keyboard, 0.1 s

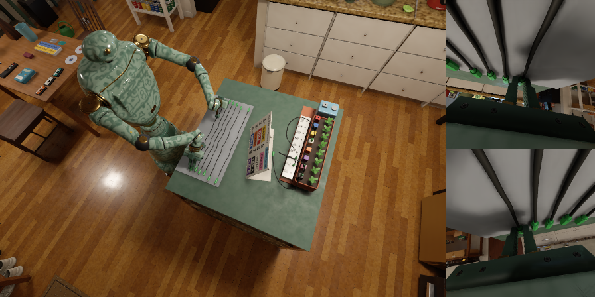R -300 1189 431, -27 71 -65, 92 0 -38, 13. L -90 1189 922, 30 70 64, -90 0 43, 13. Base. Camera 2093, -8 90 42, 100 9 0

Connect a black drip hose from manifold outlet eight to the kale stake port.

R> r7 x12 L> r8 s1 x13
